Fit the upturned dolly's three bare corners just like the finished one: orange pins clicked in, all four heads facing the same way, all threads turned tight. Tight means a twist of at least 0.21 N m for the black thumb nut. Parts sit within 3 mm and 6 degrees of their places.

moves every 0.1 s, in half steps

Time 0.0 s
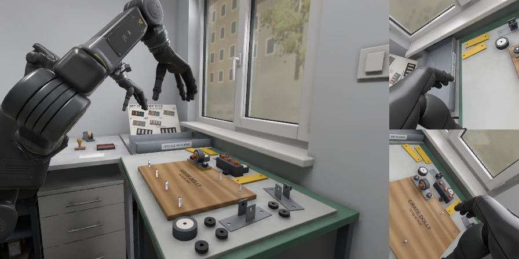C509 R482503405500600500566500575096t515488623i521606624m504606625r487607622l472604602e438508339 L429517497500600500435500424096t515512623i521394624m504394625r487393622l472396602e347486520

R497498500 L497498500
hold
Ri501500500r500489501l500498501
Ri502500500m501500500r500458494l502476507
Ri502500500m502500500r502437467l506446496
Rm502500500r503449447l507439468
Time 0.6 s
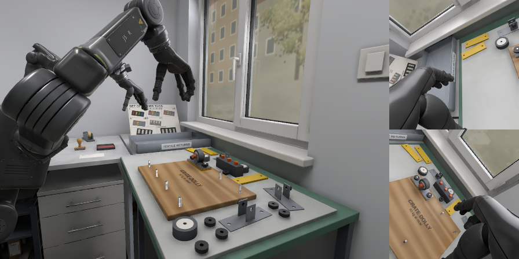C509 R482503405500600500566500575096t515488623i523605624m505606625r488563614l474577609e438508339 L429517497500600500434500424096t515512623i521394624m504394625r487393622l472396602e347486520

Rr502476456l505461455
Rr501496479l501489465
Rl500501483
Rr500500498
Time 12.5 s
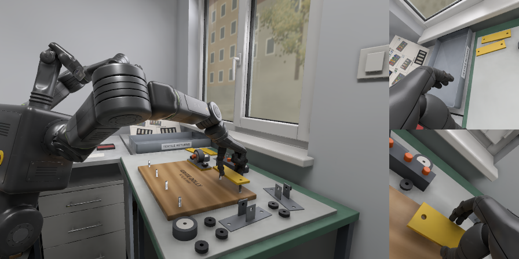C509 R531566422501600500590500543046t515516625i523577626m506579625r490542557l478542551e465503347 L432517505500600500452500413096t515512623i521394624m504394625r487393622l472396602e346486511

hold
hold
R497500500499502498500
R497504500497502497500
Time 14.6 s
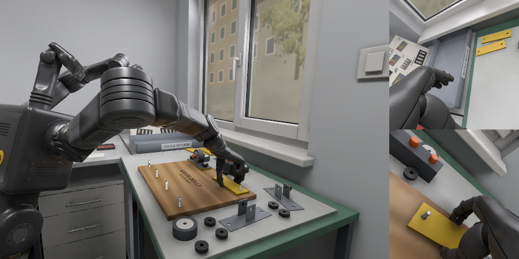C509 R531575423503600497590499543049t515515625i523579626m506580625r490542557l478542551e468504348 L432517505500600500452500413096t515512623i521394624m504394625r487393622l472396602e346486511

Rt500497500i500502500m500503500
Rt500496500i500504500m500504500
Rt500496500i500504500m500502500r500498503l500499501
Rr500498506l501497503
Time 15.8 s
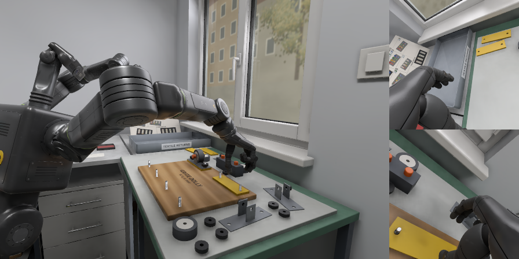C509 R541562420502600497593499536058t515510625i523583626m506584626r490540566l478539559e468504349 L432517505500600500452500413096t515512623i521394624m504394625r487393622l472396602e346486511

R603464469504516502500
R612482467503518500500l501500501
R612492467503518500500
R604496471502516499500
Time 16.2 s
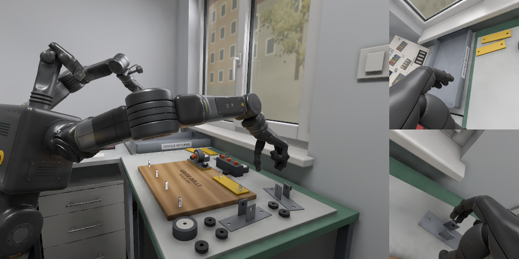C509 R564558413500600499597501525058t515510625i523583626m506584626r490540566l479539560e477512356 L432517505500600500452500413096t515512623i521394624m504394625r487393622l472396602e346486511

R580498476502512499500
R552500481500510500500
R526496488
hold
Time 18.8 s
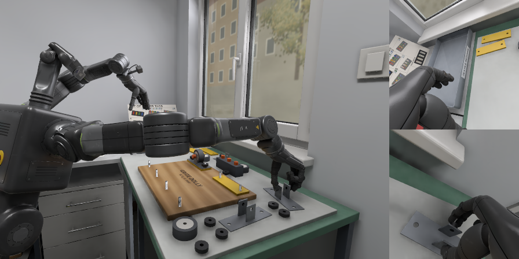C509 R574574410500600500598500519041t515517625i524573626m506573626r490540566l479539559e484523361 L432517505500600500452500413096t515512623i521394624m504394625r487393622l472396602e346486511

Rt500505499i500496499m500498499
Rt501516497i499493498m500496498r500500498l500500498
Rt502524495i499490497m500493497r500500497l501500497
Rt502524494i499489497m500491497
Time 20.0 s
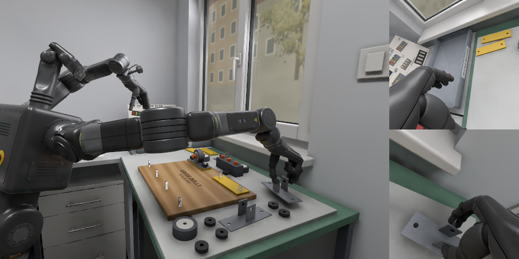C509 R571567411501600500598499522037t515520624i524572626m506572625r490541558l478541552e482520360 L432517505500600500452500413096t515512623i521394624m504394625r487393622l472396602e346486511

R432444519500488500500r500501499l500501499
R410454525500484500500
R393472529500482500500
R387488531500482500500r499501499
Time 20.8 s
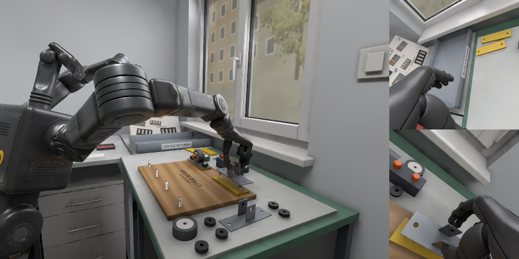C509 R534559422501600500591499542037t515520624i524572626m506572625r489542556l478542551e466503348 L432517505500600500452500413096t515512623i521394624m504394625r487393622l472396602e346486511

R471496509500496500500
hold
hold
hold
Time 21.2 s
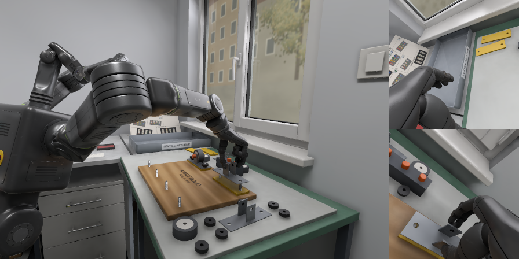C509 R532560423501600500590499543037t515520624i524572626m506572625r489542556l478542551e465502347 L432517505500600500452500413096t515512623i521394624m504394625r487393622l472396602e346486511

R500498500503500500500
R502504499504500502500
R502510499
R500512497501500502500
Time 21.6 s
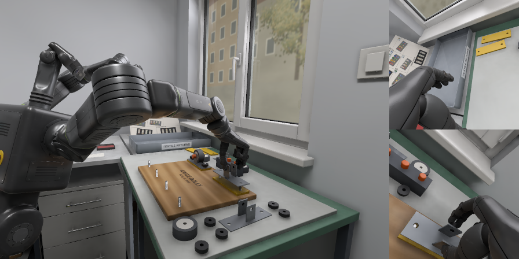C509 R533562423500600502590500543037t515520624i524572626m506572625r489542556l478542551e465503347 L432517505500600500452500413096t515512623i521394624m504394625r487393622l472396602e346486511

R499512498
R497514500
R497518500
R497518500
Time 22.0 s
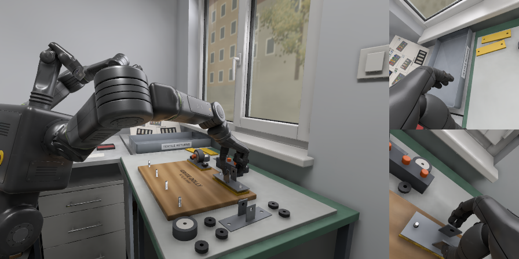C509 R533566423499600502590500543037t515520624i524572626m506572625r489542556l478542551e466504347 L432517505500600500452500413096t515512623i521394624m504394625r487393622l472396602e346486511

R497510500
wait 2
R497498500t502517497i499491498m499493498
Rt501506499i500497499m500498499
Rt500499500i500501500m500501500
Rt500499500i500501500
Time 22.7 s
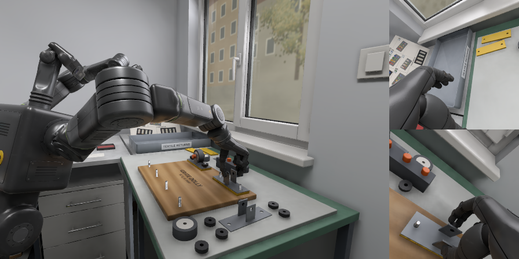C509 R533567423499600502590500543041t515518624i524573626m506574625r489542556l478542551e466504347 L432517505500600500452500413096t515512623i521394624m504394625r487393622l472396602e346486511

Rt500498500i500502500m500502500
Rt500498500i500502500m500502500
Rt500495500i500507500m500506500r500499501l500499501
Rt500494500i500507500m500506500r500499504l500498504
Rt500497500l500499504
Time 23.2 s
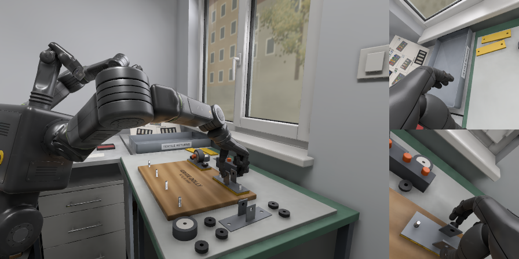C509 R533567423499600502590500543053t515512624i524580626m506580625r490541559l478540554e466504347 L432517505500600500452500413096t515512623i521394624m504394625r487393622l472396602e346486511

Rt500499500r500499507
R497492500502500499500m500501500l501498503
R497478500r500499505l501499503
R499460498500502500500l501499503
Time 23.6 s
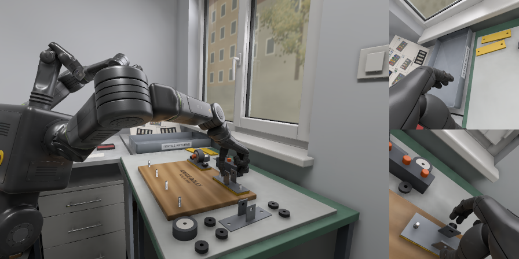C509 R533565423500600503590499543054t515512624i524581626m506581625r490540565l478539558e466504347 L432517505500600500452500413096t515512623i521394624m504394625r487393622l472396602e346486511

R499442498500520500500
R497438503500538500500e497468521
R496450514499546498500
R496468530497546500500
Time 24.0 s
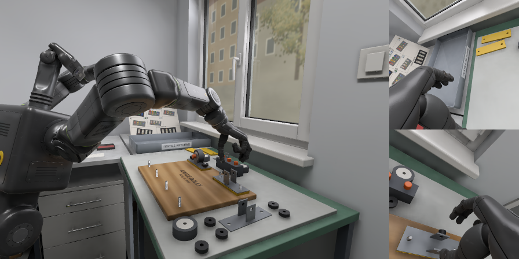C509 R533554425500600502598499519054t515512624i524581626m506581625r490540566l478539559e466499351 L432517505500600500452500413096t515512623i521394624m504394625r487393622l472396602e346486511

R498484547498550501500
R500494561500558500500e552488585
R500498564500562500500e548480601
R498496565500562500500e533464614
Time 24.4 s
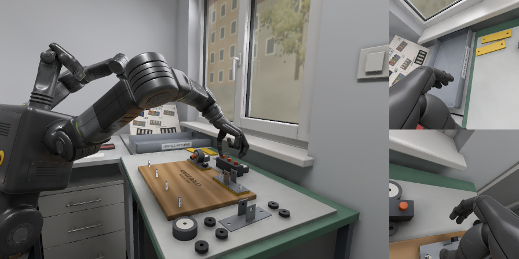C509 R534554437500600501597500477054t515512624i524581626m506581625r490540566l478539559e475495367 L432517505500600500452500413096t515512623i521394624m504394625r487393622l472396602e346486511

R496494569500562500500e522460629
R496496575500568500500e516470644
R498502578500570500500e511486651
R499506572500566500500e514510639
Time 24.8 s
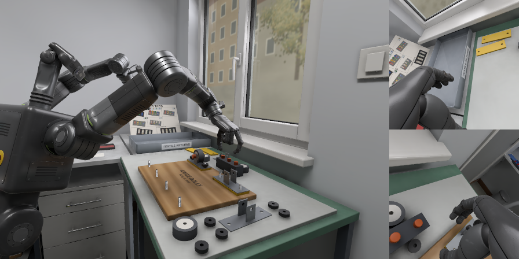C509 R534553453501600500575500434054t515512624i524581626m506581625r490540566l478539559e478488396 L432517505500600500452500413096t515512623i521394624m504394625r487393622l472396602e346486511

R497516558500562500500e511526617
R496534535501558502500
R497546518501552502500
R498544504500544500500
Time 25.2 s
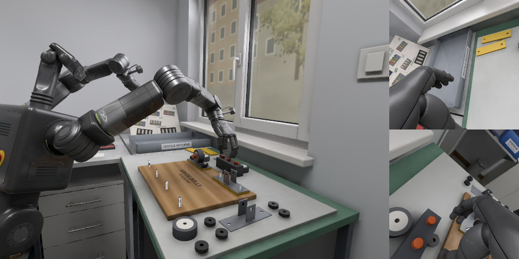C509 R534561460500600500543500410054t515512624i524581626m506581625r490540566l478539559e481494416 L432517505500600500452500413096t515512623i521394624m504394625r487393622l472396602e346486510

R497532500500534500500
R497514500500518500500
hold
hold
hold
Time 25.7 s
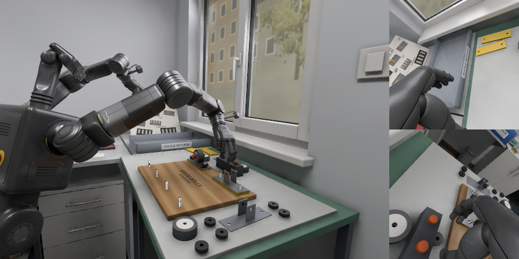C509 R534565460500600500532500405054t515512624i524581626m506581625r490540566l478539559e482497421 L432517505500600500452500413096t515512623i521394624m504394625r487393622l472396602e346486511

R497520497t500504500i500496500m500497500
R497540497t500505500i500495500m500495500
R497554497t500505500i500495500
R497552497t500504500i500496500m500496500e514528504
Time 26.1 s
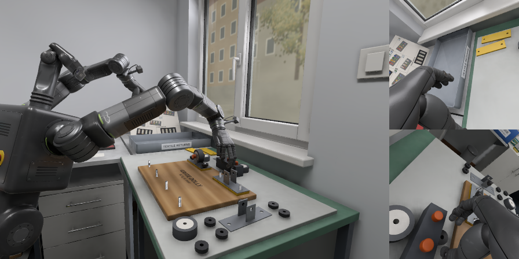C509 R534572460500600500533500405046t515516624i524577626m506577625r490540566l478539559e483500421 L432517505500600500452500413096t515512623i521394624m504394625r487393622l472396602e346486511

R496544498t500505500m500498500r500500499e516532497
R497534500502500499500t500501500r501500500e513528497
R497518500t500504500i500497500m500498500
R497504500t500499500i500499500m500499500l500500501
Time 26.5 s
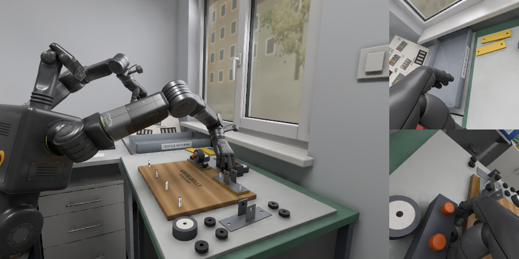C509 R534580459500600500533500405040t515520624i524574626m506575625r490540566l479539559e485504421 L432517505500600500452500413096t515512623i521394624m504394625r487393622l472396602e346486511

hold
Rt500499500i500501500r499500500
Rt500503500i500497500m500498500
Rt500505500i500494500m500496500
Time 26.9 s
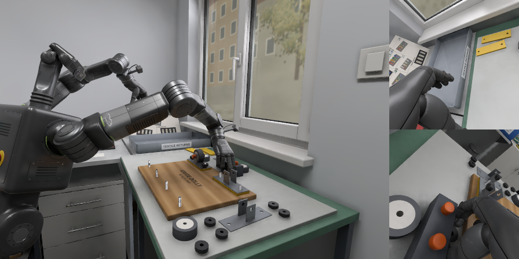C509 R534580460500600500533500405037t515521624i524572626m506573625r490540566l478539560e485504421 L432517505500600500452500413096t515512623i521394624m504394625r487393622l472396602e346486511

Rt500505500
Rt500504500i500494500m500496500
Rt500504500i500494500m500496500
Rt500504500i500494500m500496500
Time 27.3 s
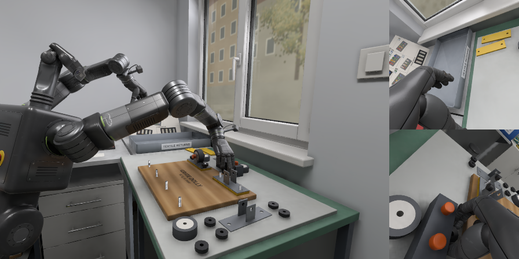C509 R534580460500600500533500405026t515525624i524565626m506568625r490540566l478539560e485504421 L432517505500600500452500413096t515512623i521394624m504394625r487393622l472396602e346486511

Rt500504500i500494500m500496501
Rt500499500i500499500m500496501
Rm500495500
Rt500506499i499495499m500498499
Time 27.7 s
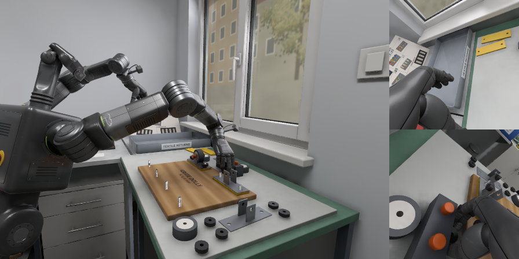C509 R534580460500600500533500405025t515524625i524563626m506564626r490540566l478539560e485504421 L432517505500600500452500413096t515512623i521394624m504394625r487393622l472396602e346486511

Rt501514497i499492498m500497498r500501498l501501498
Rm500498498r500500497
Rt501514497i499493498m500496498l501501497
Rt502514497i498492498m500495498r500500497
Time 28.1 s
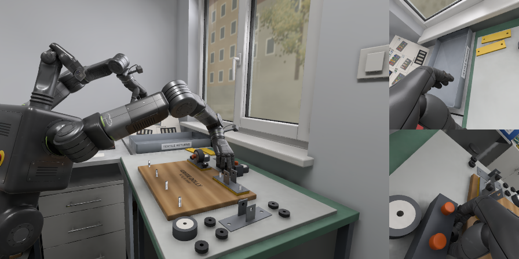C509 R534580460500600500533500405022t514527625i524562626m506565625r490540563l479540557e485504421 L432517505500600500452500413096t515512623i521394624m504394625r487393622l472396602e346486511

Rr500500497l501500498
R497494497i498492497r500500497l500500498
R497488497r500500497l500500498
R497474497
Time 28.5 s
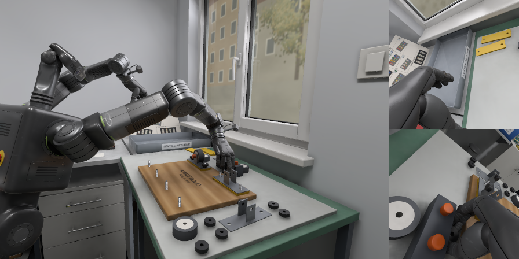C509 R534579459500600500533500406022t515527625i524562626m506565625r490540560l479540555e485504420 L432517505500600500452500413096t515512623i521394624m504394625r487393622l472396602e346486511

R496458495500498500500r500501497l500501498
R494450490500482500500
R493448485500462500500t502515496i499491497r500501498l500501498
R493458485499444498500m500494498r500501498l500501498
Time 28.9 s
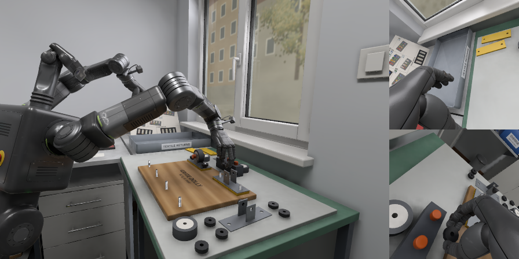C509 R533569457500600500549500413021t515527625i524562626m506565625r490541557l478541552e484499414 L432517505500600500452500413096t515512623i521394624m504394625r487393622l472396602e346486511

R494470487499432498500t502517495i498490497
R494476490500424500500t502518495m499493497r500501499
R494478490500422500500i498489497r500502499
R494478490500424500500
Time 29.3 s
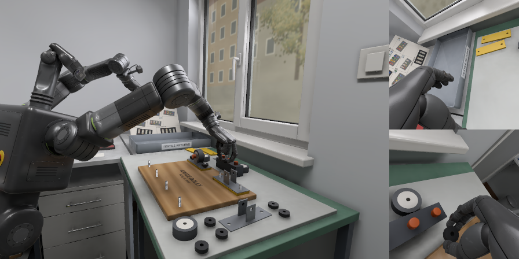C509 R532565455500600500587500451021t515527624i524562626m506564625r490543556l478542551e484496397 L432517505500600500452500413096t515512623i521394624m504394625r487393622l472396602e346486511

R492478488500424500500
R493480485500424500500
R493482482500422500500
R493484480500424500500
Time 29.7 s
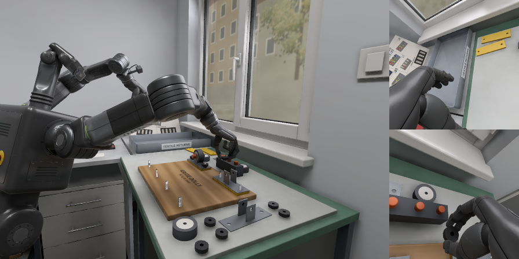C509 R531561452500600500600500504021t515527624i524562626m506564625r490543556l478542551e484504377 L432517505500600500452500413096t515512623i521394624m504394625r487393622l472396602e346486511

R490486479502426499500
R491490481502434499500e510630438
R491494487499444498500e517664477
R492494491499452498500e516668513
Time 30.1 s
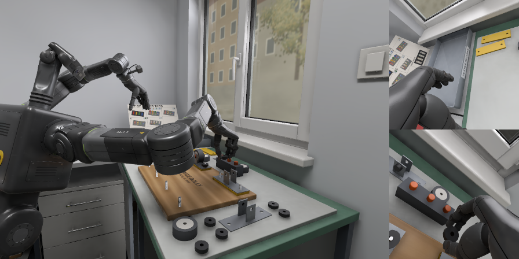C509 R529560449500600501588499547021t515527624i524562626m506564625r490543556l478542551e486531364 L432517505500600500452500413096t515512623i521394624m504394625r487393622l472396602e346486511

R491496487498444501500e505644524
R492498475498434501500t502516496i498490497m500494498e494606518
R491498474499426498500t502514496i498491497m500495498e491568508
R489496475500422497500t502516495i498490496m500494498
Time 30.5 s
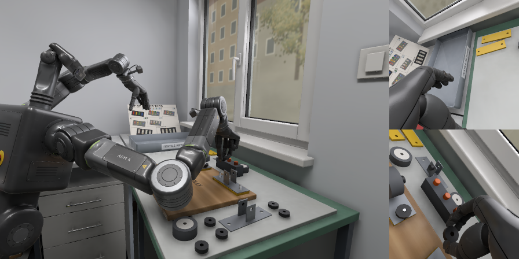C509 R528560445500600501557499582021t515527624i524562626m506564625r490543556l478542551e486555368 L432517505500600500452500412096t515512623i521394624m504394625r487393622l472396602e346486511

R489496478499420498500t502518495i498489496m500493498
R490500479499422498500
R492502478500422500500
R490506479500422500500
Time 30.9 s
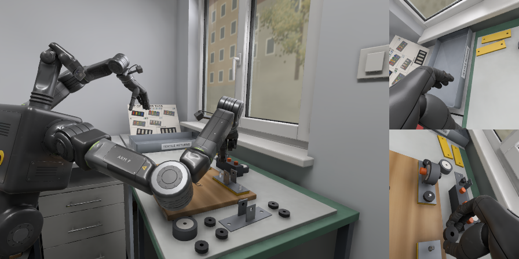C509 R526561441500600501504499600021t515527624i524562626m506564625r490543556l478542551e486556369 L432517505500600500452500413096t515512623i521394624m504394625r487393622l472396602e346486511

R491508481499424498500
R493510482499426498500
R491514481500444500500
R490522477502466499500
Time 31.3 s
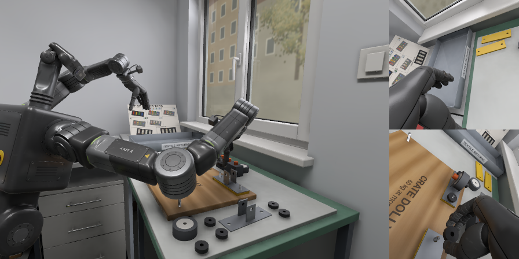C509 R525564437500600500460500592021t515527624i524562626m506564625r490543556l478542551e488548369 L432517505500600500452500413096t515512623i521394624m504394625r487393622l472396602e346486511

R490520482500486500500
R495508491500496500500
R496498498
hold
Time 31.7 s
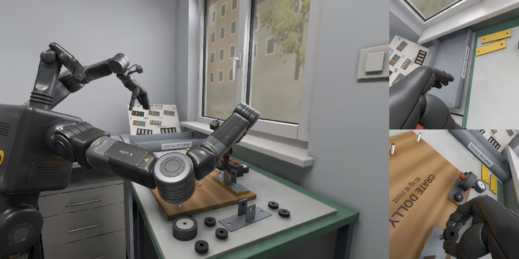C509 R525566436500600501456499590021t515527624i524562626m506564625r490543556l478542551e487551369 L432517505500600500452500413096t515512623i521394624m504394625r487393622l472396602e346486511

hold
hold
Re500486494
Re498468483
Re496458477
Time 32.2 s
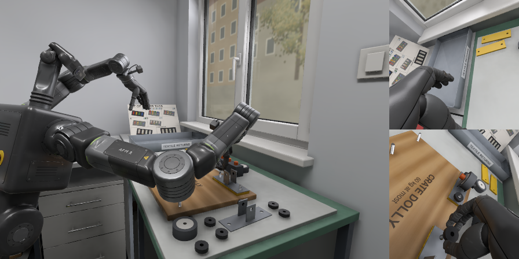C509 R525566436500600500457500590021t515527624i524562626m506564625r490543556l478542551e487548367 L432517505500600500452500413096t515512623i521394624m504394625r487393622l472396602e346486511

Re498466486
Re498470489
hold
Re499482493
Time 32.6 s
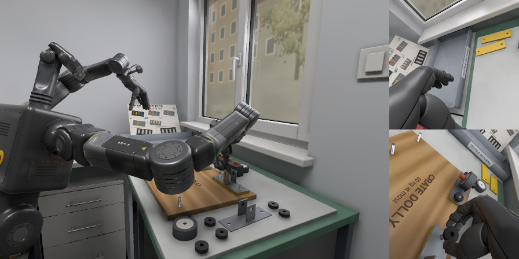C509 R525566436500600500457500590021t515527624i524562626m506564625r490543556l478542551e487542365 L432517505500600500452500413096t515512623i521394624m504394625r487393622l472396602e346486511

hold
hold
hold
R494504500
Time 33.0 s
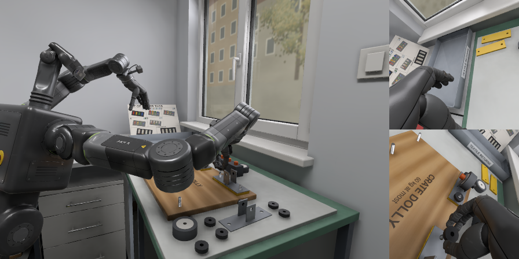C509 R525566436500600501457500590021t515527624i524562626m506564625r490543556l478542551e486541364 L432517505500600500452500413096t515512623i521394624m504394625r487393622l472396602e346486511

R494512500
R494514500
R496514498e499502496
R496516498499500498500e498500494
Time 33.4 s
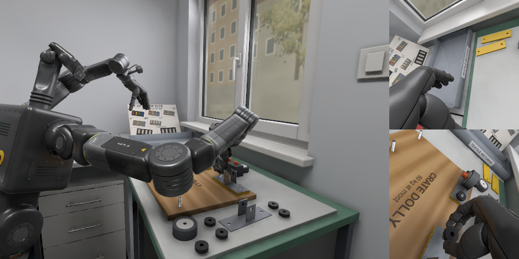C509 R524569436500600501457500590021t515527624i524562626m506564625r490543556l478542551e486543364 L432517505500600500452500413096t515512623i521394624m504394625r487393622l472396602e346486511

R496516498499504498500e497514497
R497508500500528500500
R497502500500554500500
R497500500500570500500
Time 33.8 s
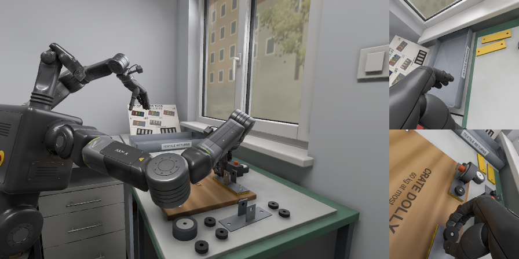C509 R524572436500600500474500597021t514527624i524562625m506564625r490543556l478542551e484552362 L432517505500600500452500413096t515512623i521394624m504394625r487393622l472396602e346486511

R499498498500568500500
R499498498500546500500t505518495
hold
Rt504513497i498491498m500495498
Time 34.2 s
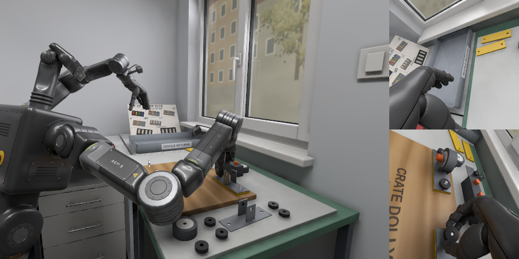C509 R524572436500600500507500600021t514527624i525562625m506564625r490543556l478542551e481560361 L432517505500600500452500413096t515512623i521394624m504394625r487393622l472396602e346486511

hold
Rt502510498i498493498m500496499
Rt501503500i499497499m500498500
R497498500t500499500i500500499m500501500
Rt500499500i500501500
R498498501t500499500i500502500m500502500
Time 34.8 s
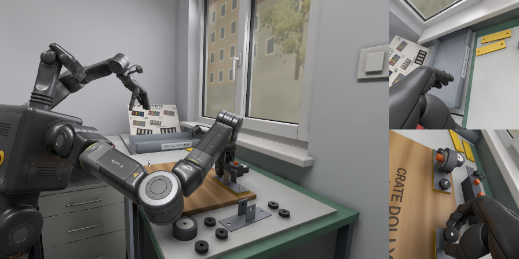C509 R524572436500600500507500600025t514525625i524564626m506566625r490543556l478542551e481559361 L432517505500600500452500413096t515512623i521394624m504394625r487393622l472396602e346486511

R498498504t500498500i500502500m500502500
R498498507t500495500i500507500m500506500r500499501l500499501
R498498510t501489499i500513499m500510499r500499502l500500503
R499498511t501483499i500517500m500515500r500498506l501498505
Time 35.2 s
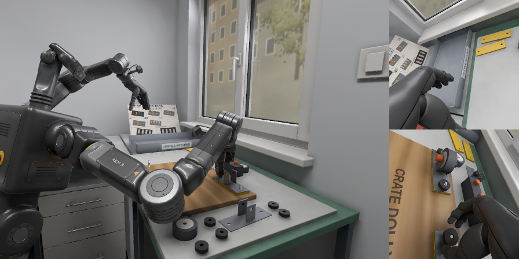C509 R524572438500600500507500600042t515517624i524573625m506574625r490542557l478541553e482558361 L432517505500600500452500413096t515512623i521394624m504394625r487393622l472396602e346486511

R499498511t501481499i500518500m500517500r500499504l501499503
R499498511t500485500i499516500m500516500r500499507l501498504
R498498510t500493501r500499505
R499498508l501499503
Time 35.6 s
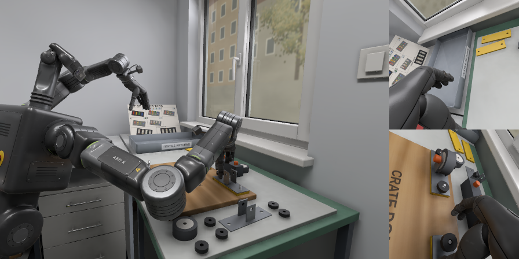C509 R525572440500600499507501600077t515500625i524592626m506592625r490540565l479539558e482556361 L432517505500600500452500413096t515512623i521394624m504394625r487393622l472396602e346486511

R500498506t500501500l500500502
Rr500500501
hold
hold
R497496505500502500500
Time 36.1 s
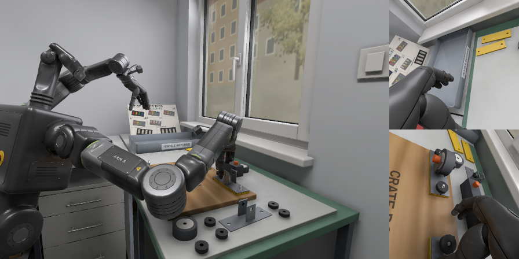C509 R525573441500600500507500600076t515501624i523592626m506592625r490540566l478539559e483556362 L432517505500600500452500413096t515512623i521394624m504394625r487393622l472396602e346486511

R493494514
R481494521
R471496525503500500500
R478496532
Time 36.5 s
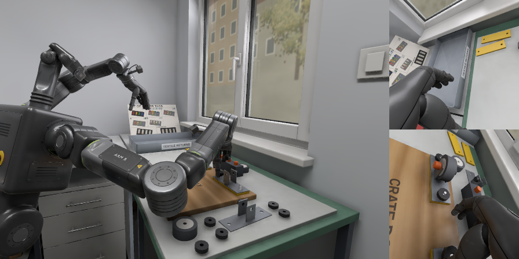C509 R521572445500600500508500600081t514496624i523592626m506592625r490540566l478539559e483554362 L432517505500600500452500413096t515512623i521394624m504394625r487393622l472396602e346486511

R491496539t502506501
R514496535t500507501
R531498524t497509501
R541496502
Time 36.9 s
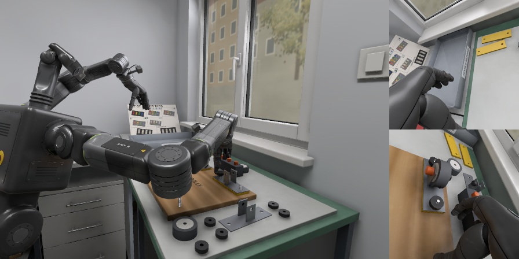C509 R525572452500600500508500600073t521505625i523592626m506592625r490540566l478539559e486544364 L431517505500600500452500412096t515512623i521394624m504394625r487393622l472396602e346486511

R540498482t491503500
R522498465t492498499
R502498456t493494499
R480498462t497491499
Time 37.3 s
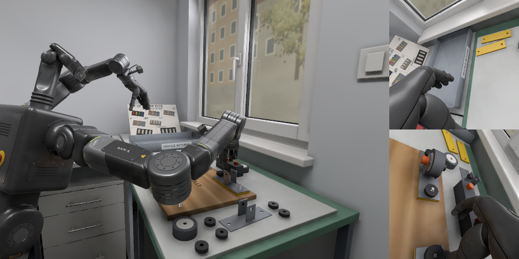C509 R529572445500600501508499600067t509510624i523592626m506592625r490540566l478539559e485548363 L432517505500600500452500413096t515512623i521394624m504394625r487393622l472396602e346486511

R465498472t501488499
R457498493t506489500
R458498515t509493500
R473496533t510498501e507472502
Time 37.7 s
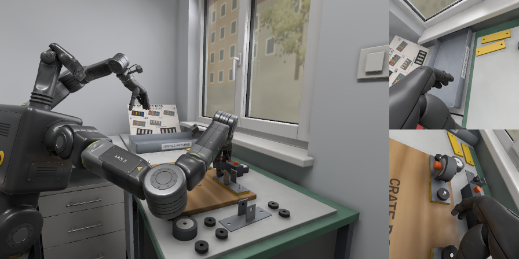C509 R522572445500600501508499600083t512494623i523592626m506592625r490540566l478539559e483556362 L432517505500600500451500413096t515512623i521394624m504394625r487393622l472396602e346486511

R493496541t509503501e514450507
R514498535t505506501e516436510
R530498522t500508501
R538498501t496508501
